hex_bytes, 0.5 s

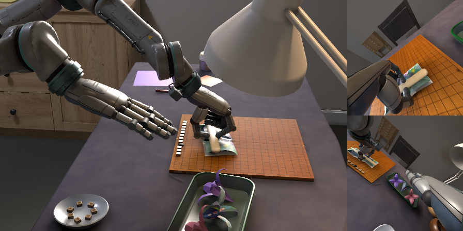R -100 379 710, 13 99 -1, 99 -13 -10, 27, tips 56 104 74, 27 140 92, 5 151 96, -18 142 92, -40 120 81. L 95 494 944, 0 100 1, -100 0 -5, 0, tips 17 -30 104, 20 -58 104, 7 -32 73, -8 -29 66, -17 -31 58. Camera 1255, 0 42 91, 100 0 0

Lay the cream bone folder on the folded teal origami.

800800800800800800B6F8008008008008008008008008008008008008008008007FF80081E800800800F6F80383D8177F179F8218008008007F7801819800800800
